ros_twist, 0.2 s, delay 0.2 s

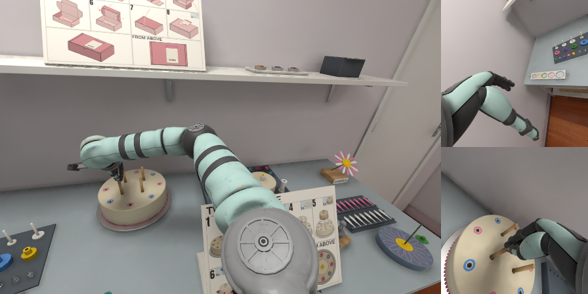R 596 -429 167, 2 -3 -100, 51 -86 3, 0, tips 14 42 102, 21 45 106, 6 44 106. L 400 371 508, 1 0 -100, -100 0 -1, 81, tips 13 10 103, 18 -89 104, 3 -90 105. Base. Head -66 27. Camera 67 -76 617, 33 -82 -47, -91 -41 8

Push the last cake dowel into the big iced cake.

right_twist: {linear: {x: 0.024, y: -0.004, z: 0.093}, angular: {x: 0.01, y: -0.08, z: 0.00}}
right_gripper: {position: 0.000}
right_thumb: {thumb_x: 0.000, thumb_y: 0.000, thumb_z: 0.000}
right_index: {index_x: 0.000, index_y: 0.000, index_z: 0.000}
right_middle: {middle_x: 0.000, middle_y: 0.000, middle_z: 0.000}
left_twist: {linear: {x: 0.008, y: -0.008, z: 0.000}, angular: {x: 0.00, y: 0.00, z: 0.00}}
left_gripper: {position: 0.081}
left_thumb: {thumb_x: 0.000, thumb_y: 0.000, thumb_z: 0.000}
left_index: {index_x: 0.000, index_y: 0.000, index_z: 0.000}
left_middle: {middle_x: 0.000, middle_y: 0.000, middle_z: 0.000}
cmd_vel: {linear: {x: 0.000, y: 0.000}, angular: {z: 0.00}}
head: {pan: 0.00, tilt: 0.00}
